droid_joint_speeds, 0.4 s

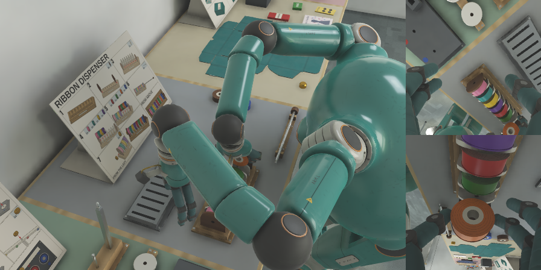R joints 141 -2 -91 72 118 -102 89, 316 139 892, 0 -48 -88, 99 15 -8, 61, tips 0 -36 145, 12 52 147, -12 32 146. L joints 153 114 -111 119 108 -98 171, 382 401 984, 0 1 -100, 72 -69 0, 88, tips 0 52 145, 12 -54 146, -12 -51 147. Torso joints 382. Base. Camera 101 935 1750, 27 -68 -68, -93 -37 -1

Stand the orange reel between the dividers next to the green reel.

[-0.03, 0.03, -0.02, 0.07, -0.08, 0.09, 0.03, 0.64, 0.000, 0.000, 0.000, 0.000, 0.000, 0.000, 0.000, 0.000, 0.000, 0.00, 0.00, 0.00, 0.00, 0.00, 0.00, 0.00, 0.31, 0.000, 0.000, 0.000, 0.000, 0.000, 0.000, 0.000, 0.000, 0.000, 0.000, 0.000, 0.000, 0.000]
